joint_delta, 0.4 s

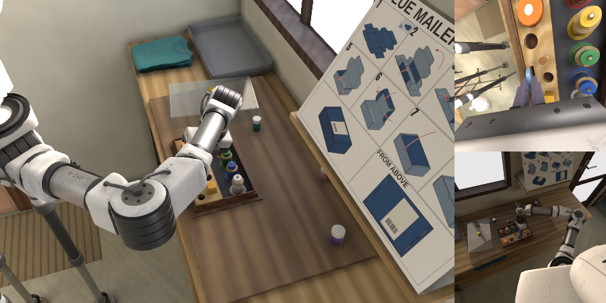R joints 37 99 -95 115 -63 86 -34, 581 156 84, -36 2 -93, 88 33 -33, 8. Torso joints 605. Base. Camera 700 -580 877, -3 70 -71, 100 2 -3

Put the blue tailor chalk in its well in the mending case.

R501494497499498497496497 B500500500
